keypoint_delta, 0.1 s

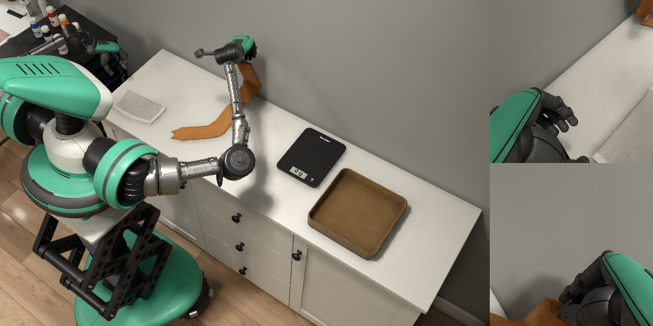R -67 1249 1321, 17 95 25, 15 -28 95, 0, tips 15 39 125, 21 51 126, 4 50 125, -12 47 122, -28 49 110. L -545 1391 1435, 10 98 -15, -79 -2 -62, 40, tips 15 -19 124, 21 -74 125, 4 -74 125, -13 -75 122, -28 -77 109. Base. Camera 2328, -4 82 58, 100 5 0

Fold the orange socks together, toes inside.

R477522480498502494503500502t501516495i499491497m500496498r500500500l500500500 L500500499497499498504499504t500500500i500499501m500500500r500500500l500500500 B500500500
